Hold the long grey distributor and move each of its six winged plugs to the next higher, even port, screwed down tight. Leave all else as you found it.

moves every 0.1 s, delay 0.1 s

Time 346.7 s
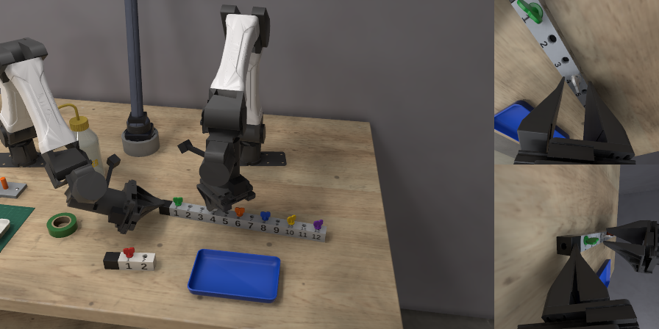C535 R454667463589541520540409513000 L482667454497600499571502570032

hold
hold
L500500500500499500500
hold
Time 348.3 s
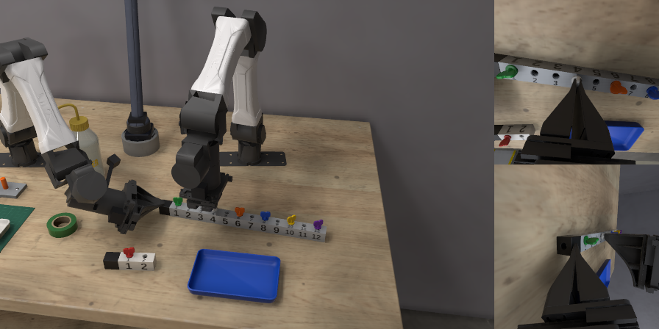C535 R454667463589541520540409513000 L482668455497600501589503454002

L499502499497569500500
L498502499498569500500
L498501500498568500500
L499501500498568501500
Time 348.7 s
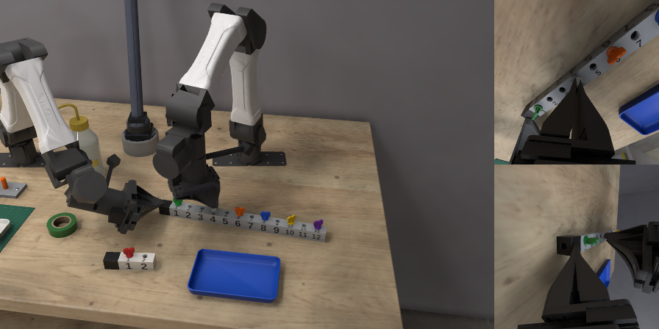C535 R454667463589541520540409513000 L482668455498600500520501402002

L500501499498564501500
L500501499499544501500
L500501499499521500500
hold
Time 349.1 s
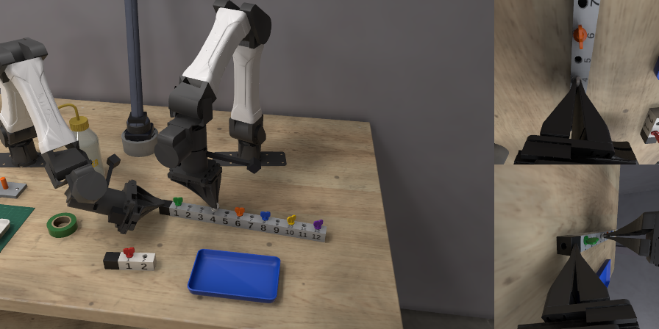C535 R454667463589541520540409513000 L482668455497600501462499408002

hold
L499501499500476500530
L499500499501451500500
L499499499502434500500
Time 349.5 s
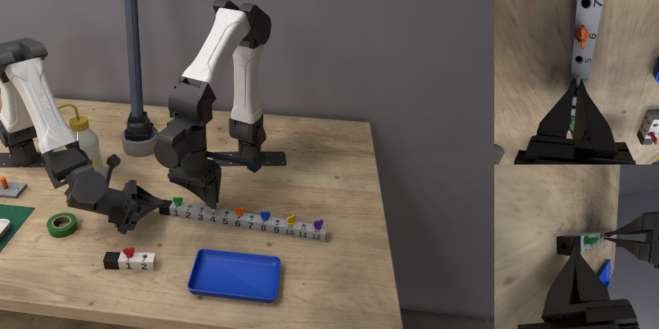C535 R454667463589541520540409513000 L482668455497600500478500403018

L499499498502431500500
L500500498502430500500
L500500499501431500500
L500499499502431500500
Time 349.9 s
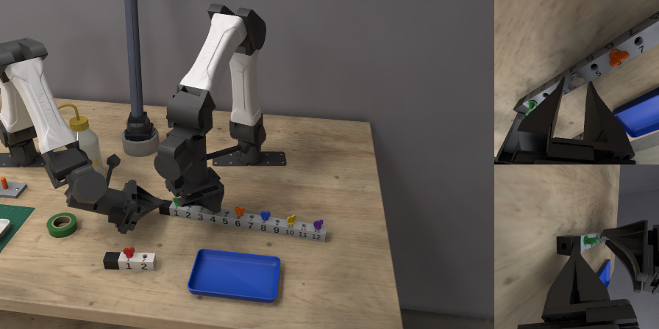C535 R454667463589541520540409513000 L482668454497600500570502428032

L501499499502431500500
L501499499502431500500
L501499499502431500500
L501499500502430501500
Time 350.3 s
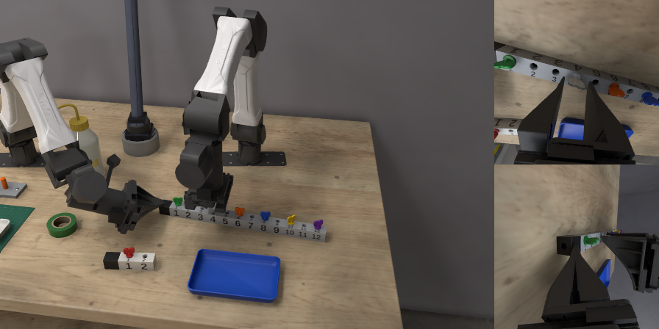C535 R454667463589541520540409513000 L482667454497600500599503510032

L501499500501431501500
L500499501502431500500
L499499501502435500500
L500499500501455500500
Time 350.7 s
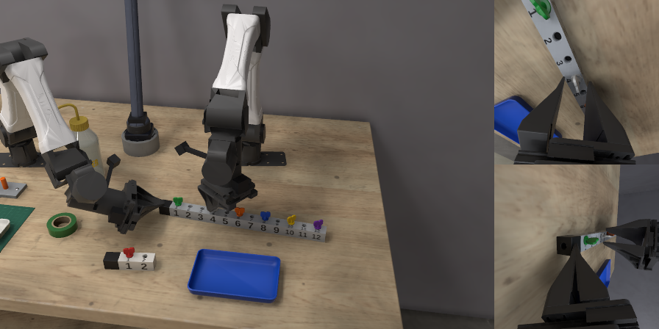C535 R454667463589541520540409513000 L482667454497600499556502583032

L500500500500479500500
hold
L501500500500499500500
L501500500500500500468
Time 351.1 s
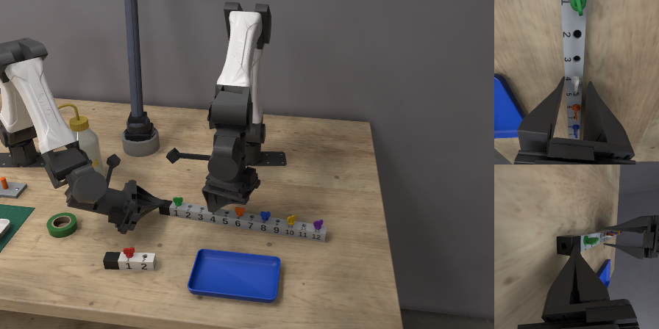C535 R454667463589541520540409513000 L482667454497600499539502592032

L500500500500502500500
L500500500500507500500
L501501499499527500500
L501501499498549499500
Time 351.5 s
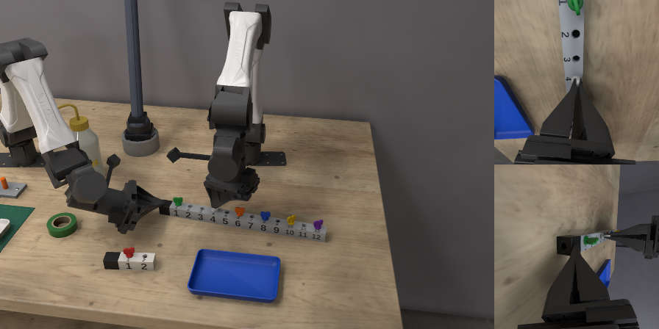C535 R454667463589541520540409513000 L482667454497600499545502589003

L501502499498564499500
L501502499498568499500
L501502498498568499500
L500502498498568499500
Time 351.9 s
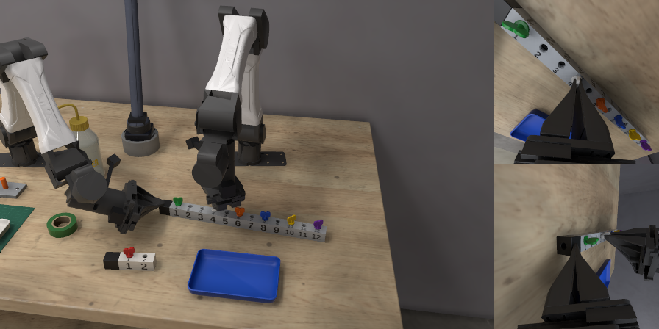C535 R454667463589541520540409513000 L482667454497600500598503519002

L499502499498569500500
L499502499497569500500
L499502498497568500500
L499502499497568500500
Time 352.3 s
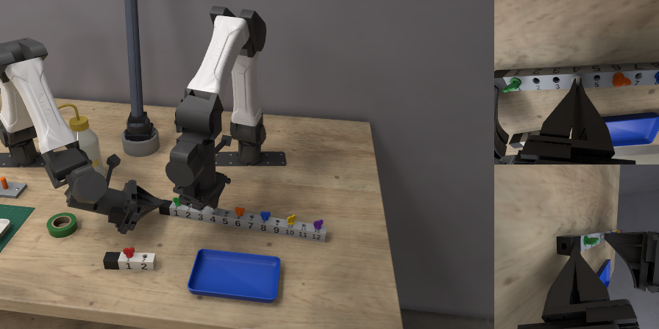C535 R454667463589541520540409513000 L482668455497600500576502435002

L499502499498568500500
L499502499498568500500
L499502499498568500500
L500502499498564501500
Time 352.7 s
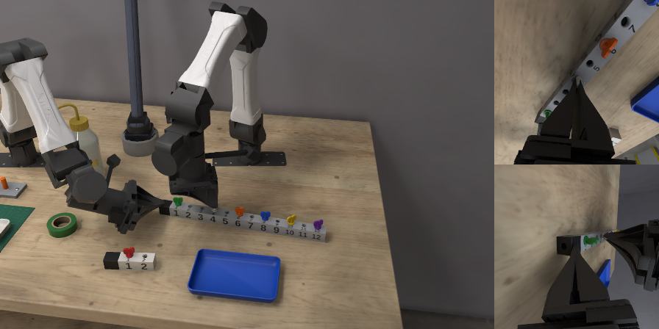C535 R454667463589541520540409513000 L482668455498600501499501400002

L500502499498544501500
hold
hold
L500502499500501500500
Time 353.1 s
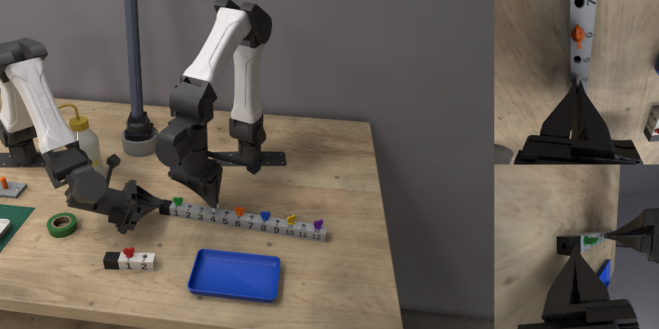C535 R454667463589541520540409513000 L482668455497600500461499408002

hold
hold
L499501499500476500530
L498500499501451500500
L497500499502435500500
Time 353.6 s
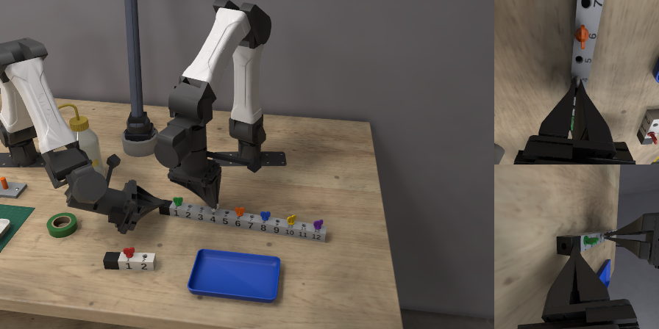C535 R454667463589541520540409513000 L482668455497600500488500401028

L498499498502431500500
L499499498502430500500
L500499498501431500500
L500500498502432500500
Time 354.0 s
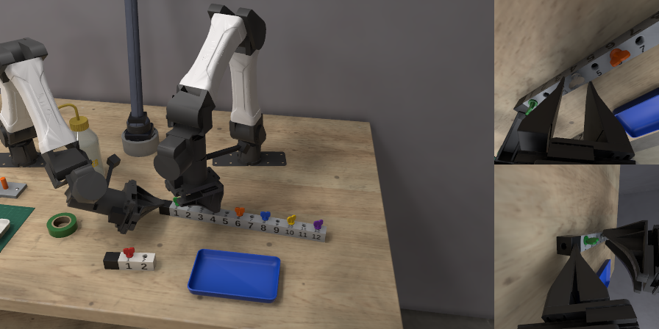C535 R454667463589541520540409513000 L482668454497600500570502429032

L501500499502431500500
L501499499502431500500
L501499499502430500500
L502499499502430501500
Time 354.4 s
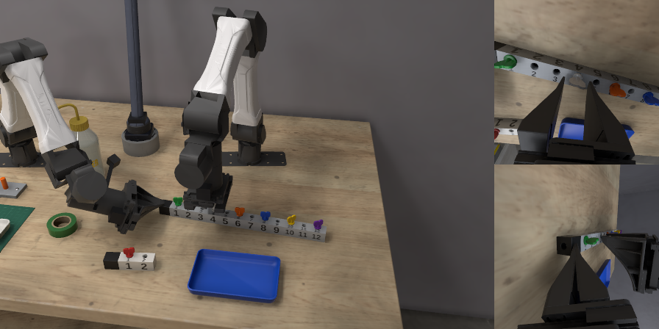C535 R454667463589541520540409513000 L482668454497600499599503510032

L502499500502431501500
L501499501502431500500
L499499501502435500500
L499499501501455500500
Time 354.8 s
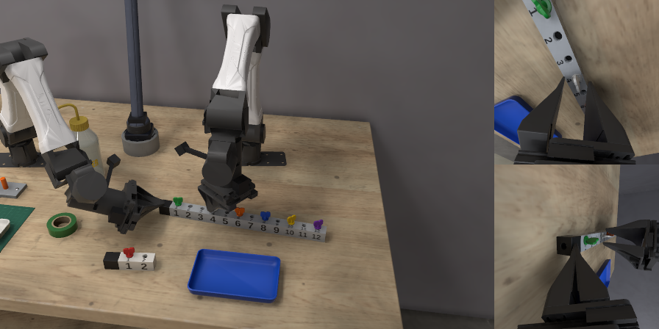C535 R454667463589541520540409513000 L482667454497600500555502583032

L500500500500479500500
hold
hold
L500500500500502500468
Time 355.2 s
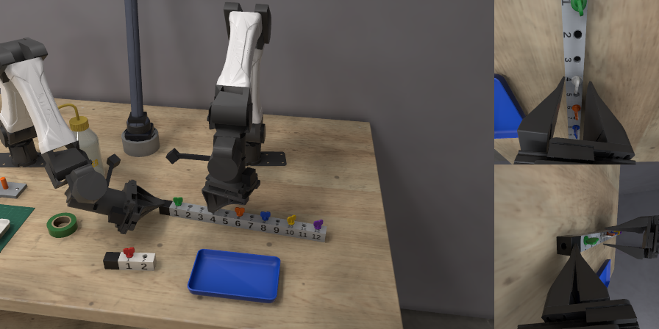C535 R454667463589541520540409513000 L482667454497600499539502592032

L501500499499508500500
L501500498499528500500
L501501499499549499500
L501501498498563499500
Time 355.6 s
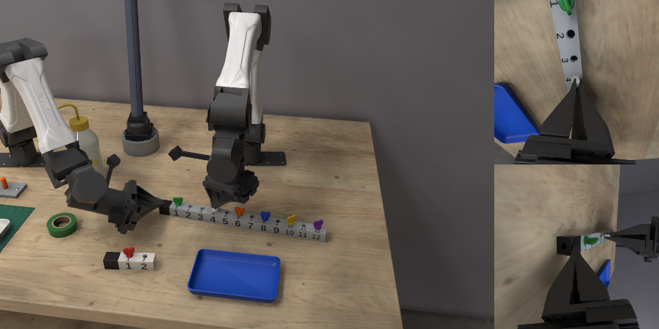C535 R454667463589541520540409513000 L482667454497600500566502575002

L501501498497568500500
L500502498497569500500
L500502499497569499500
L500502499498569499500
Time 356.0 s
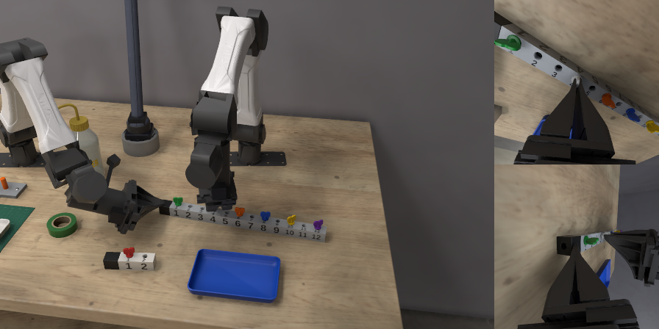C535 R454667463589541520540409513000 L482668454497600500600503497002

L499502499498569499500
L499502499498569500500
L499502499498568500500
L499502499498568500500
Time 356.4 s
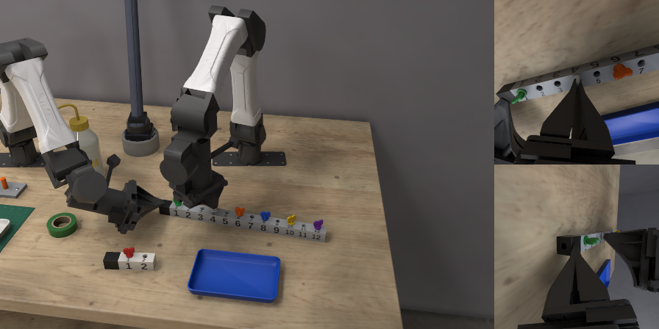C535 R454667463589541520540409513000 L482668455497600501560502420002

L500502499498568500500
L500502499497568501500
L501502499498564501500
L501502499498544500500
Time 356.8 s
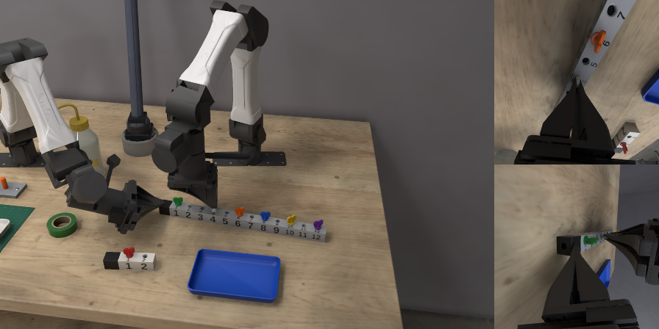C535 R454667463589541520540409513000 L482668455497600501479500402002

L500501499499521500500
hold
hold
L500501498500476499530
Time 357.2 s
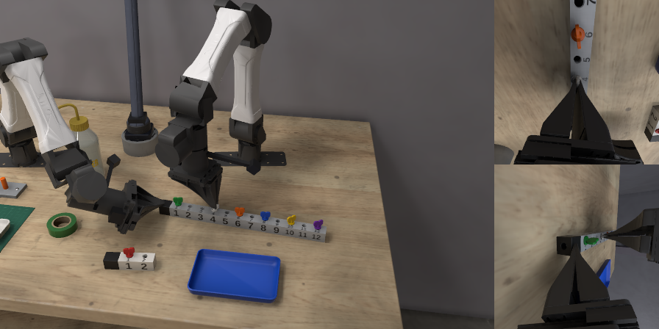C535 R454667463589541520540409513000 L482668455497600501461499408002

L499500498501451499500
L498500498501434500500
L499499499501431500500
L500499499501431500500
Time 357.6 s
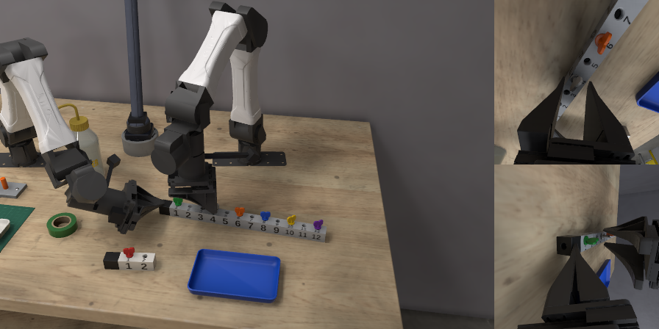C535 R454667463589541520540409513000 L482668454497600500532501405032

L500499499502431500500
L501500499502431500500
L501500499502430500500
L501499499502431500500
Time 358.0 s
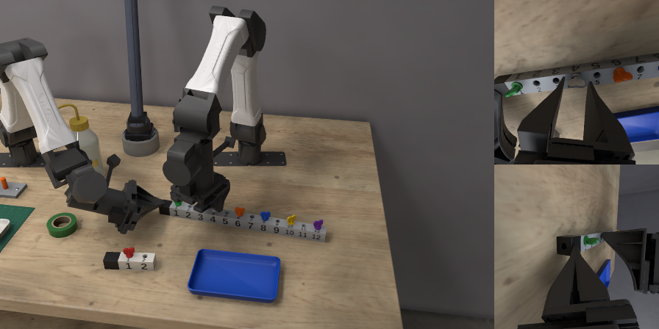C535 R454667463589541520540409513000 L482668454497600500594502466032

L501499499502430500500
L501499499501431500500
L501499499501430501500
L501499500502431501500
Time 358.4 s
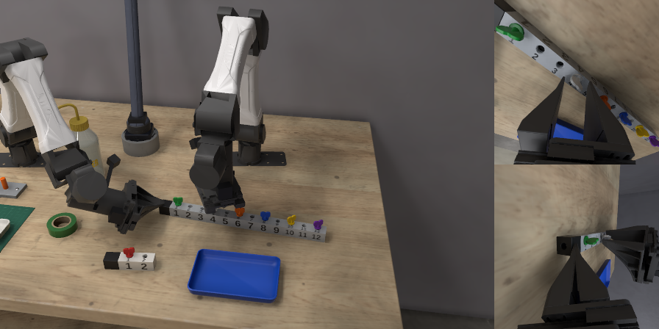C535 R454667463589541520540409513000 L482668454497600499591503542032

L500499500502435501500
L500499500501456500500
L499500500500479500500
hold
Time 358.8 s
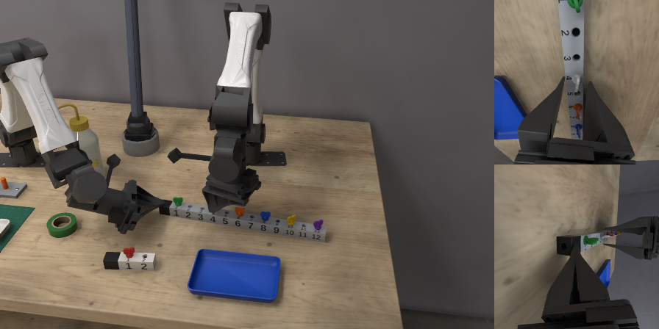C535 R454667463589541520540409513000 L482667454497600499541502591032

L500500500
L500500500500500500468
L500500500500502500500
L500501499500508500500
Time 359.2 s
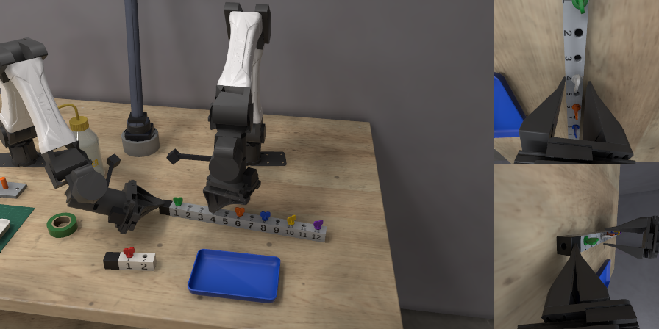C535 R454667463589541520540409513000 L482667454497600499540502592007

L500501499499528500500
L501502499499549500500
L501502499498563499500
L500502499498568499500
